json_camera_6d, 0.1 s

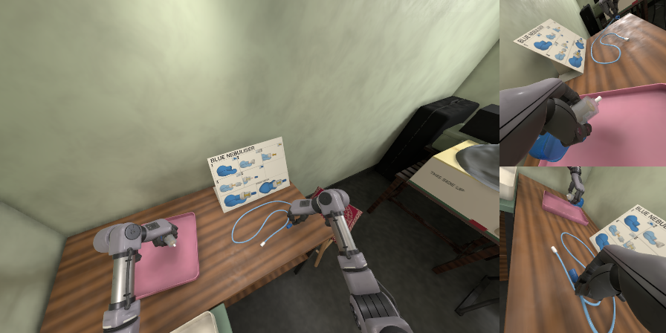R 200 251 751, -9 76 65, -95 -25 17, 0, tips 14 40 126, 20 46 124, 5 48 124, -12 44 55, -28 41 50. L -331 307 692, 3 72 70, -65 55 -53, 13, tips 14 -32 123, 22 -59 124, 5 -60 123, -12 -44 55, -28 -40 51. Base. Head -13 44. Camera 787, 0 -72 -70
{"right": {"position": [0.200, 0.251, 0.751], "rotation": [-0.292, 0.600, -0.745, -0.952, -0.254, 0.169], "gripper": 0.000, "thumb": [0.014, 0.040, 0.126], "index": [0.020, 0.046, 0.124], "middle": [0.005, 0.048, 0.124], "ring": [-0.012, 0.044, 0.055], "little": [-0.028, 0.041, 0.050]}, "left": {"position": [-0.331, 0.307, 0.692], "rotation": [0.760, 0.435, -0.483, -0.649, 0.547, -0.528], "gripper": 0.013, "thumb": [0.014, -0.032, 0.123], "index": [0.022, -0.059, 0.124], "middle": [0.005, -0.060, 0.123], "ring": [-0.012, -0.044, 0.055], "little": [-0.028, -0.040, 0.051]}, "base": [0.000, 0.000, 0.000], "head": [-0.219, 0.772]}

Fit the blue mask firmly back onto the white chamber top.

{"right": {"position": [0.210, 0.273, 0.767], "rotation": [-0.243, 0.629, -0.738, -0.969, -0.199, 0.149], "gripper": 0.000, "thumb": [0.018, 0.067, 0.114], "index": [0.019, 0.036, 0.119], "middle": [0.005, 0.039, 0.119], "ring": [-0.012, 0.044, 0.055], "little": [-0.028, 0.041, 0.050]}, "left": {"position": [-0.340, 0.333, 0.706], "rotation": [0.783, 0.407, -0.470, -0.622, 0.532, -0.575], "gripper": 0.000, "thumb": [0.020, -0.068, 0.106], "index": [0.020, -0.041, 0.117], "middle": [0.005, -0.044, 0.114], "ring": [-0.012, -0.044, 0.055], "little": [-0.027, -0.040, 0.051]}, "base": [0.000, 0.000, 0.000], "head": [-0.217, 0.773]}
